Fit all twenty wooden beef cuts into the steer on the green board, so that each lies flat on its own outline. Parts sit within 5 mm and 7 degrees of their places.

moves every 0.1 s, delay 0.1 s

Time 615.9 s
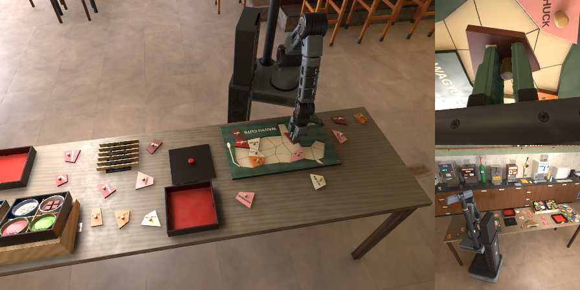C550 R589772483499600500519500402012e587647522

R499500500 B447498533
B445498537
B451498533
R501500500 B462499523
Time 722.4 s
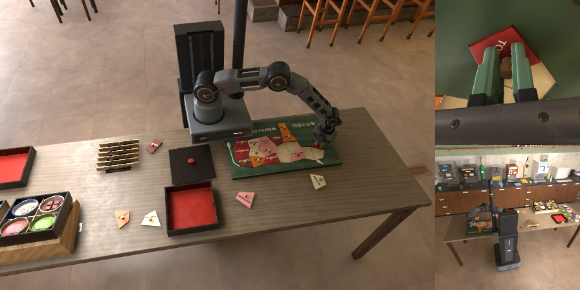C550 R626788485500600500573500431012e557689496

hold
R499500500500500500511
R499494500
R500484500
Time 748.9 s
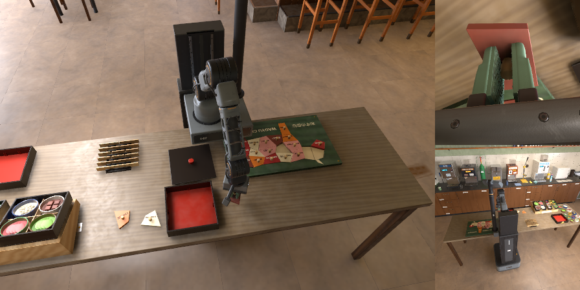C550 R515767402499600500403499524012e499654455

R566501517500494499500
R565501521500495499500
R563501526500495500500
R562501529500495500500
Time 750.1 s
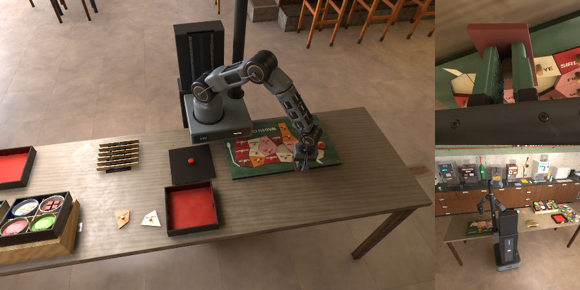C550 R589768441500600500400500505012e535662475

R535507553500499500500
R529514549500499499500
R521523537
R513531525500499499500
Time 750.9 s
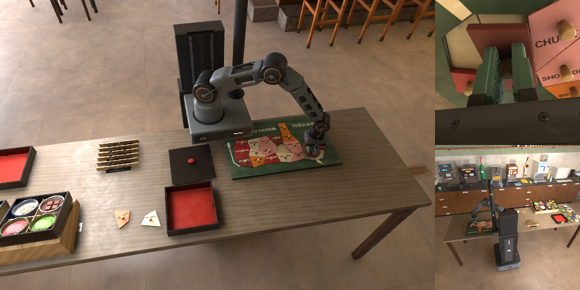C550 R609782470500600500400500502012e550674488

hold
hold
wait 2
R499499499
hold
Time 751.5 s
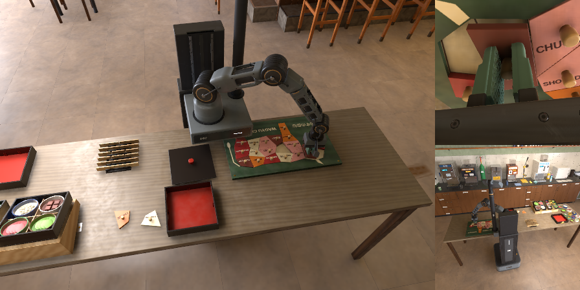C550 R609784470500600500400500502012e550675488

hold
R500500500
R501500500498500502500
R502500501495501503500
R502502501495501502500
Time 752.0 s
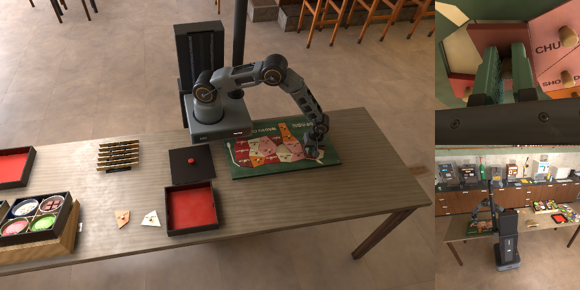C550 R609784470499600499400499502012e550675488

R501504501497500501500
R500506500
R500506500
R499504501
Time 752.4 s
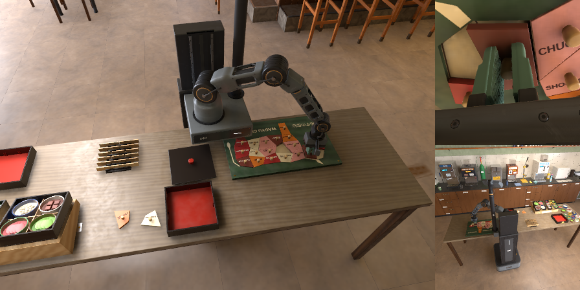C550 R609785471497600494400497502012e551677489

R499501502
R499501502503500499500
R499503501506500498500
R499503499506500498500
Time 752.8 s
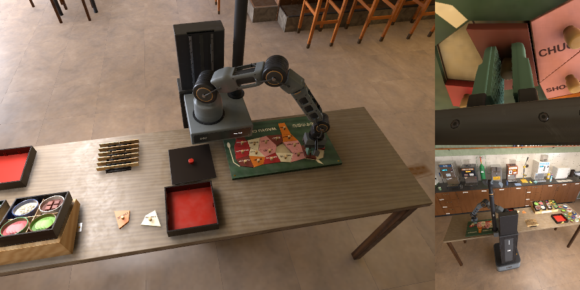C550 R609786471498600495400498502012e552677489

hold
R499501500
R499502500
R499502499
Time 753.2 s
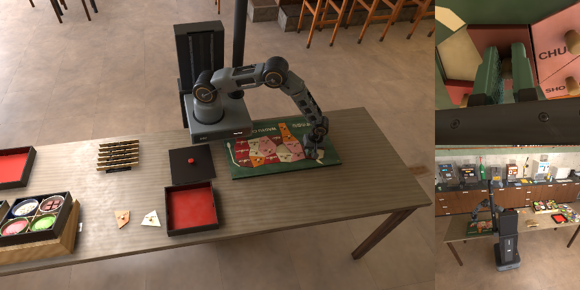C550 R609787471500600500400500502012e551678487

hold
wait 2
R500500500500500500510
R500500500500500500508
hold
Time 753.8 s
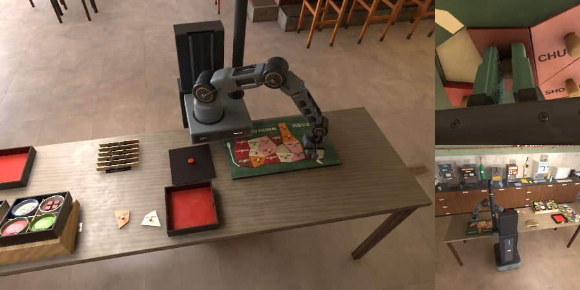C550 R609788471500600501400500502012e551678487

hold
hold
hold
R500498500500500500509
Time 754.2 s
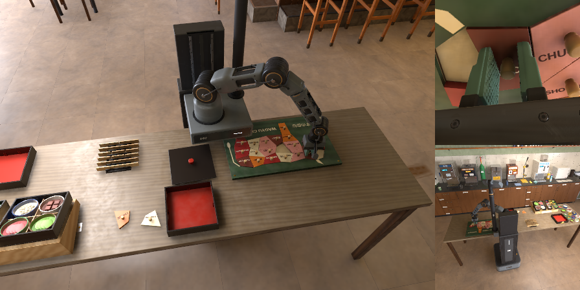C550 R609788471500600500400500502022e551678487

R499488500
R497476499
R489468495
R478467490
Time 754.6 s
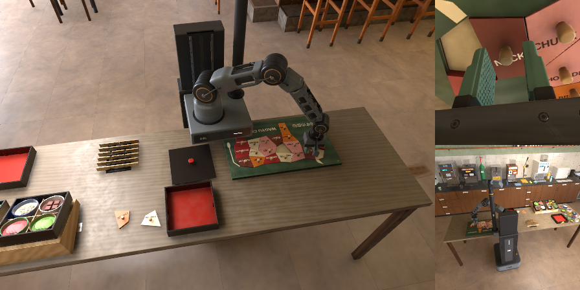C550 R608781470500600500400500502031e550674488

R460474483
R446482478
R438491474
R436496473500499500500
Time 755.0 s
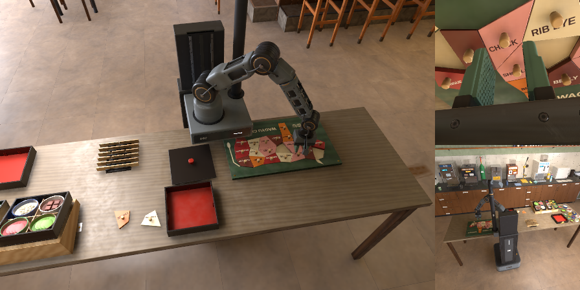C550 R589771463500600500400500502031e539660485

R434499473
R434500473500499501500
R435501473500499501500
R436501473500498501500
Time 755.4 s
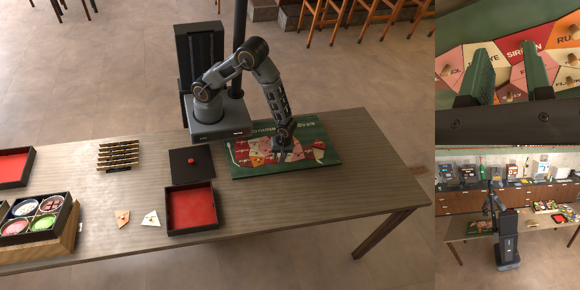C550 R562771452500600501400500501031e525651479

R435500473
R435500473500498500500
R435500472
R435500472499498500500
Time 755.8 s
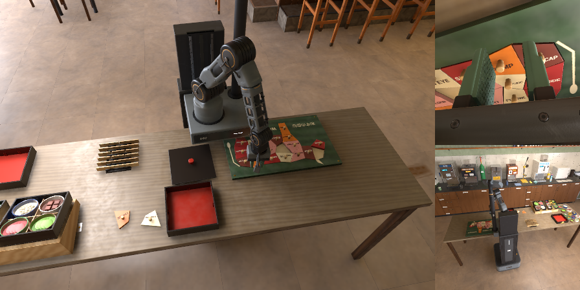C550 R534771440501600501400501498031e512647472

R435500472499498501500
R435500472500498501500
R435501472500498501500
R435501472500498501500
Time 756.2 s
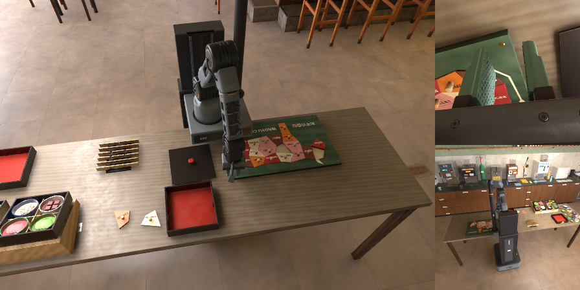C550 R507771429501600501400501496031e497645466

R435500472499498501500
R434500471499498500500
R434501471500498500500
R434501471500498501500
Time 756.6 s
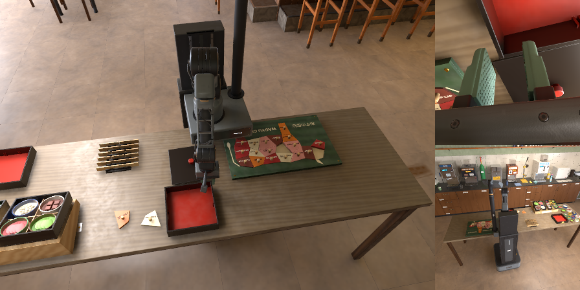C550 R479771418501600500400501493031e483647461

R434501471
R434500472500499501500
R435500472
R435501471500499501500
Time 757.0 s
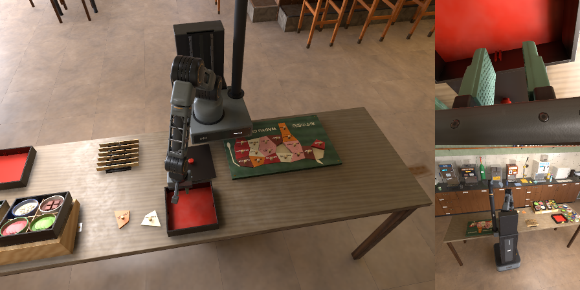C550 R452771406501600501400501491031e469653456

R436505472
R440510474499499500500
R452518479499499500500
R466525485
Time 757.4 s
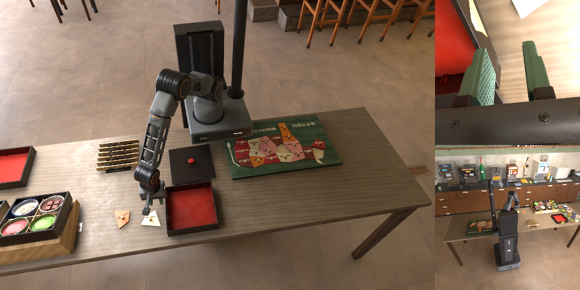C550 R426773396501600500401501490031e455663451

R482526491
R492521496
R498512499
hold
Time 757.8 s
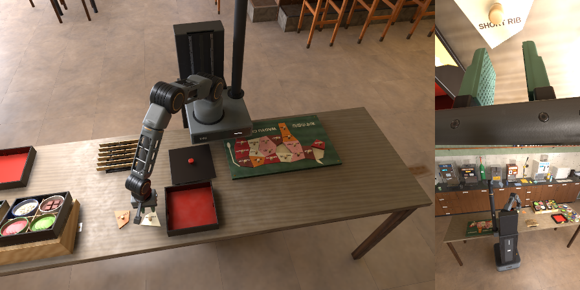C550 R419783393500600500401500489031e449674446

R500500499
hold
hold
R502498494500499500500
R503497488500498500500
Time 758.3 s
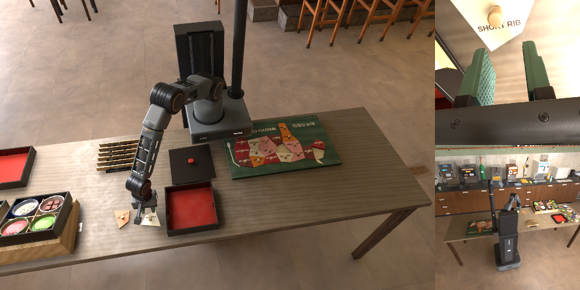C550 R419783393500600500401500489031e449674446

R503499486500498500500
R502503490500498500500
R501503494
hold
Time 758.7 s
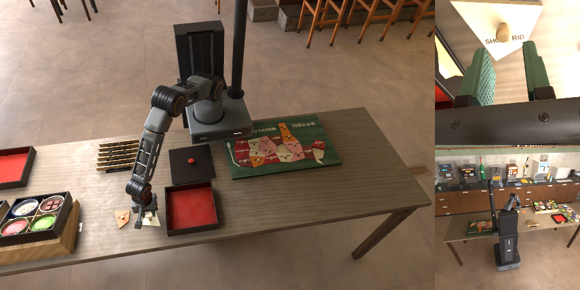C550 R420783388500600500401500487031e450677444

hold
hold
hold
R501506495
R502513490500500500490
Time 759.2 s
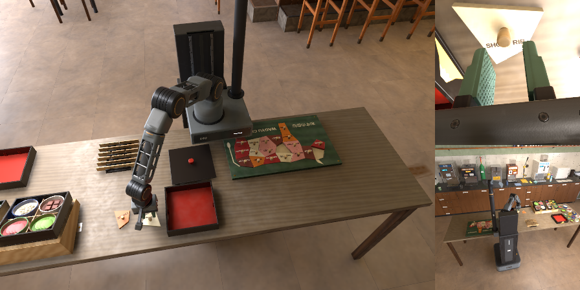C550 R420783387500600500401500486031e450677444

R502516490
R501514494
R501510498
R500506499500500500474
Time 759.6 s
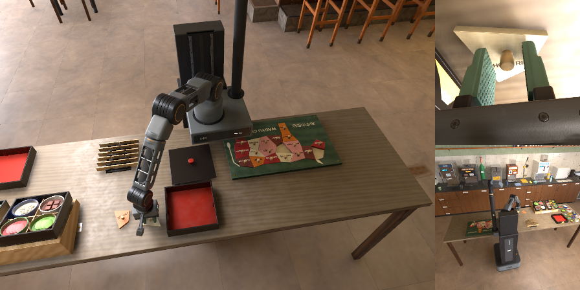C550 R421789384500600500401500486026e450684441

R500503500
hold
hold
R500499501
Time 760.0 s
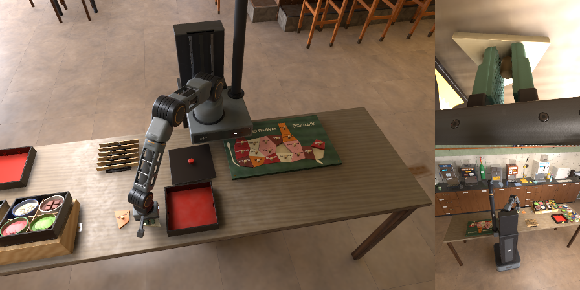C550 R421790384500600500401500486012e450685441

R500489501
R501475501
R505458503
R512448506
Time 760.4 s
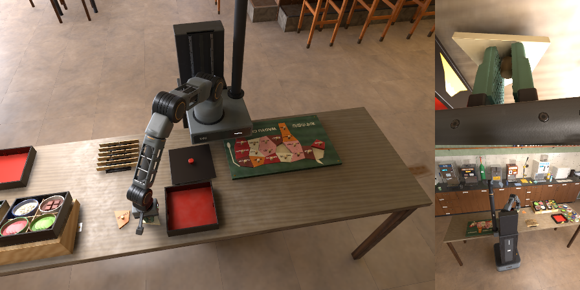C550 R421783384500600500401500486012e450681442

R523449514
R534458521
R546473528
R554485532
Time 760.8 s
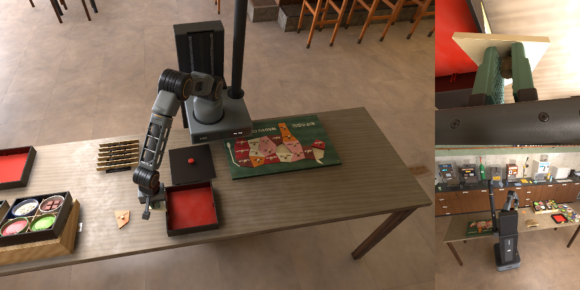C550 R432764391500600499401500486012e457663450

R558494535
R558498536
R559500537501499500500
R559500536
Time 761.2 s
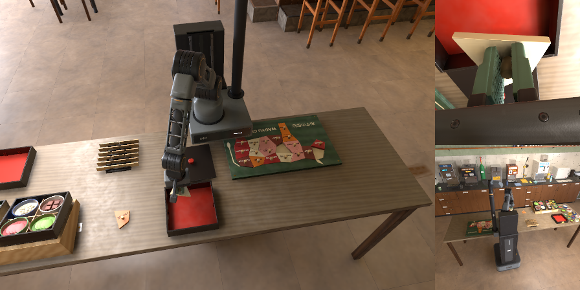C550 R457761405500600500401500486012e470650459

R559500536
R558501536
R558501536
R559500536500499499500
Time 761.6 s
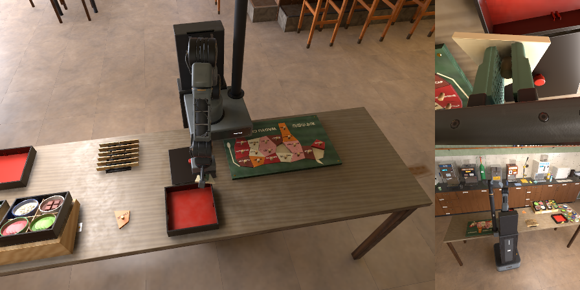C550 R482761420499600500401499486012e481643468

R559500536
R559500536
R559500536500499500500
R559500535
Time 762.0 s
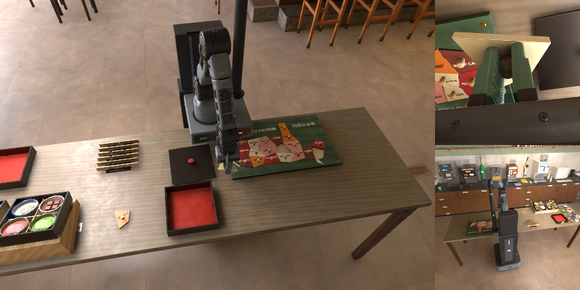C550 R507761436499600500401499485012e492639476

R559501535
R559501535
R559500536501499499500
R560500536
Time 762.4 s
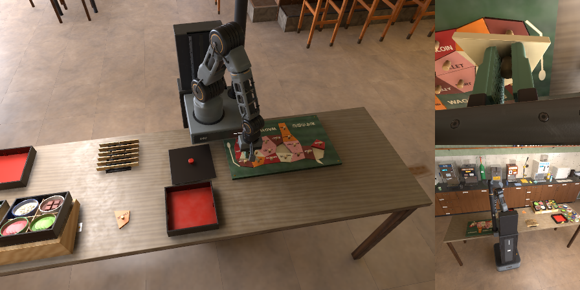C550 R531761450499600499401499484012e502639483

R560500536
R560501535
R559504535
R556509533
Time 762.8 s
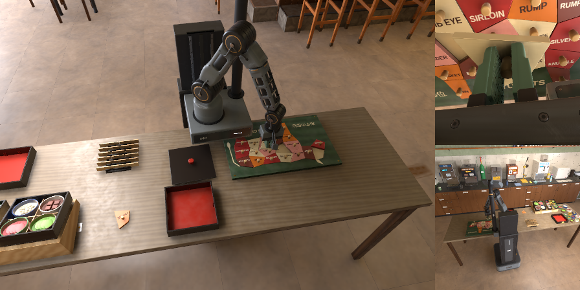C550 R556762465499600500401499483012e513641488

R547520528
R537532522
R524539514
R514540508
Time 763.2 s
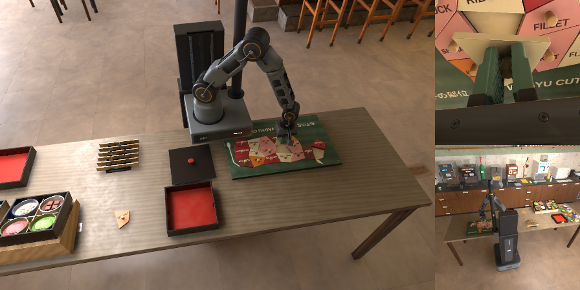C550 R574771476499600500401499483012e529649491

R506532503
R502522501
R501511500
hold
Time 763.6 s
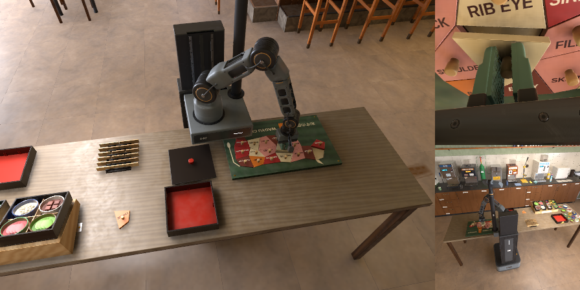C550 R577783478500600501401500483012e538658490

hold
hold
R499499499497499500500
R499499497491499501500
R499501498490500501500
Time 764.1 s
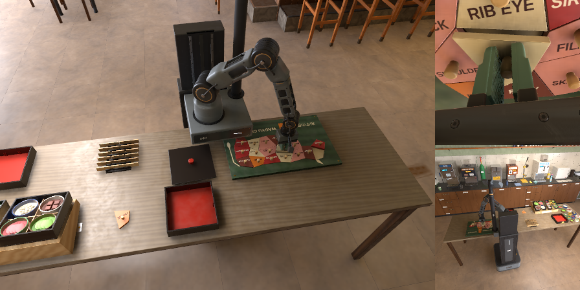C550 R577784478500600499402500483012e539659490

R500503499494500500500
R500505499
R500505501
R500503503
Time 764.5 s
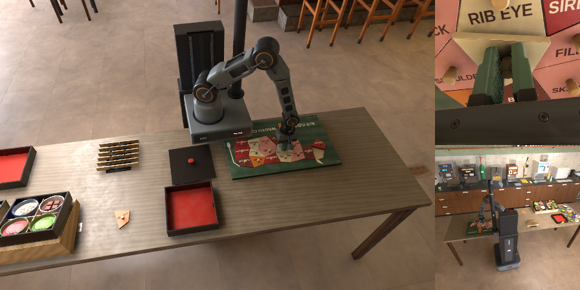C550 R577785477499599490402497483012e540659492

R499501505501500500500
R499502503505500500500
R500504500509500499500
R500504498508500499500
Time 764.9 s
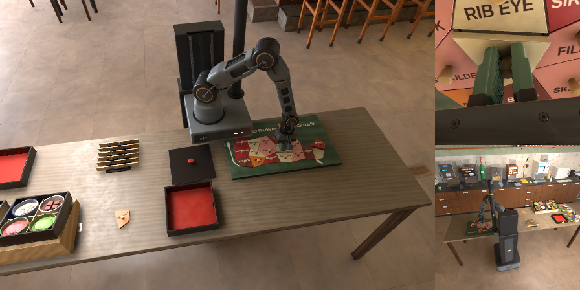C550 R576786478499600492402498482012e541660492

R500502499504500499500
R500502500
R500503499
hold
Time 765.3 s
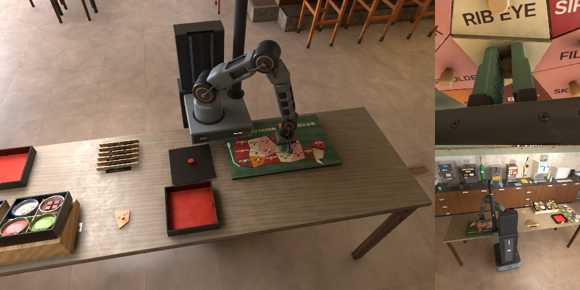C550 R576787478501600500402500482012e541661489

hold
R500500500500500500510
R500500500500500500509
hold
hold
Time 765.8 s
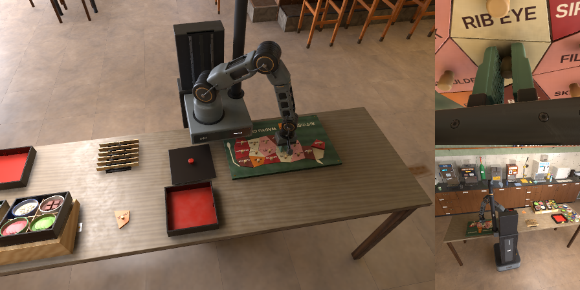C550 R577788478501600500402501482015e541662489

R500500500500500500510
R500491500
R499479499
R495470492
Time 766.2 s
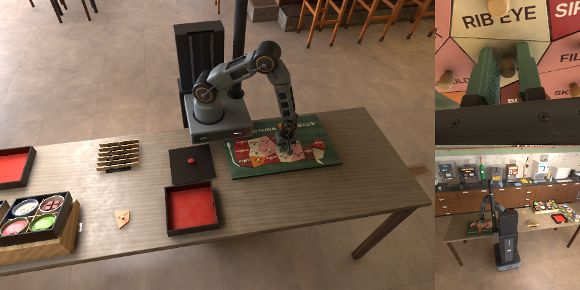C550 R577787478501600500402500482025e540661489

R490468482
R481472467
R471480454
R464489447
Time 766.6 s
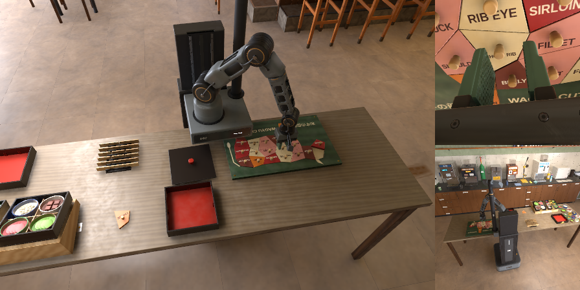C550 R572774470501600500402501482032e531652487

R459496445
R456499445
R453500447500499501500
R451501450
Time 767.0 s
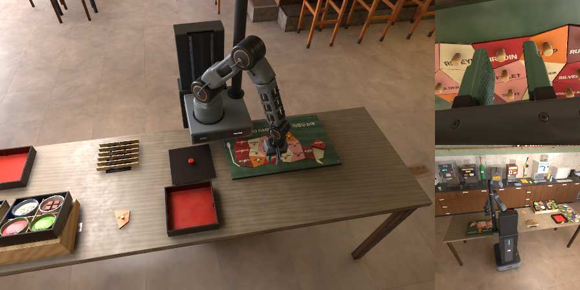C550 R555771447501600500402501482032e520649476

R449501452
R446501454
R445500456499499500500
R443500458
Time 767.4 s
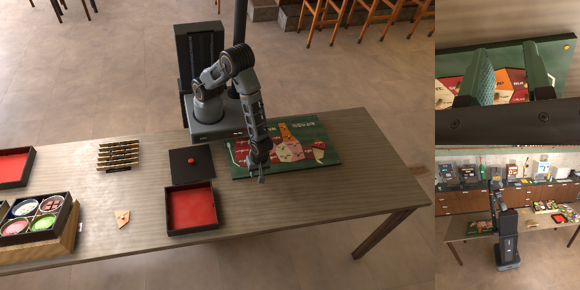C550 R534771427500600500402501482032e509650465

R442501461
R440501464500499501500
R438501466
R437501468
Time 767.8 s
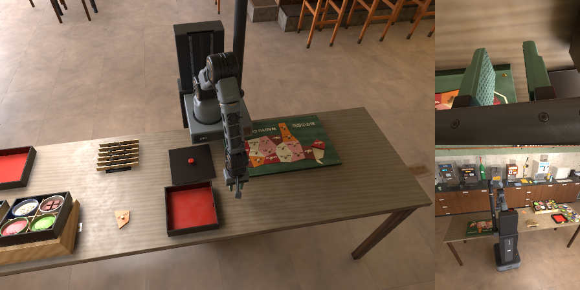C550 R509771411501600500402501480032e496651457

R436501471499499501500
R434500474
R433500477500499500500
R432501480500499500500
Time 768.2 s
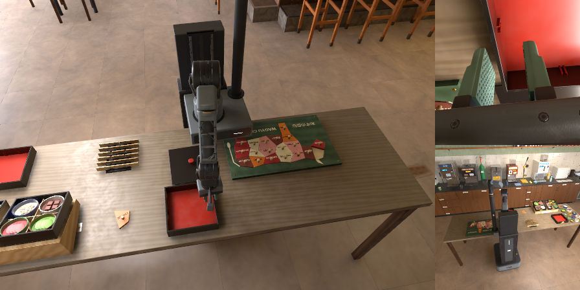C550 R482771399500600500402500479032e482655452

R432501482500499501500
R431501485500499501500
R430501488
R430501491
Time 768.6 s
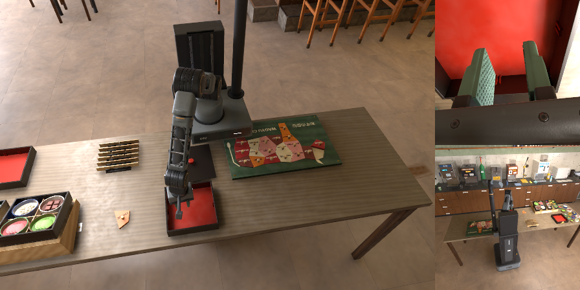C550 R453771391501600500402501478032e468660449

R430501494500499501500
R429501498
R429501501
R432504504
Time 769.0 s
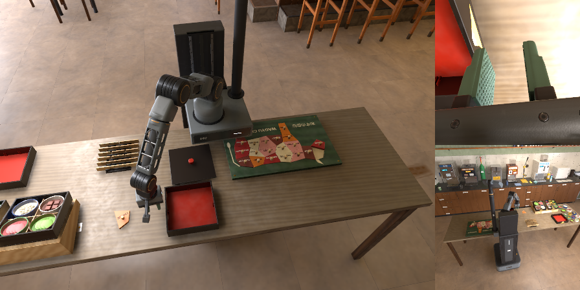C550 R423771389500600501403500477032e453668448

R435508506
R446516507
R460524506
R477526504
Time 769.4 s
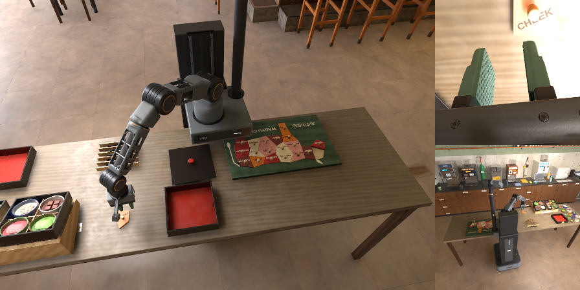C550 R396774392500600501403500477032e440679449

R490523501
R498514500
R500506500
R500501500499499500500
